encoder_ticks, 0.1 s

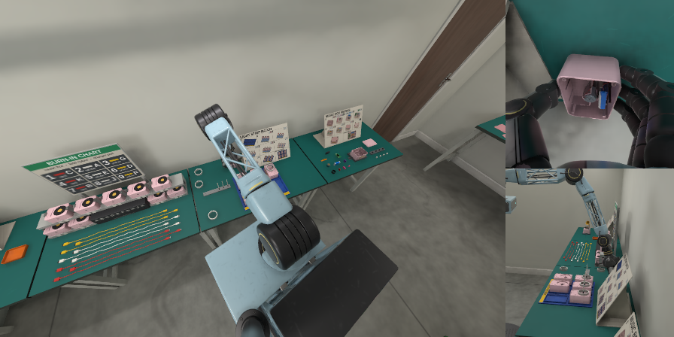R joints 2 78 -15 81 27 6 -99, 837 -207 843, 27 -22 -94, 36 93 -11, 79, tips 0 -52 176, 30 51 178, 0 50 178, -30 50 178. Torso joints 793. Camera 1 161 1936, 49 -34 -80, -57 -82 0
2069,2930,1881,2964,2355,2116,918,79,0,-52,176,30,51,178,0,50,178,-30,50,178,793

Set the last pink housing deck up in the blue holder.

2069,2930,1881,2964,2355,2115,917,62,0,-24,171,30,33,176,0,33,176,-30,34,176,792
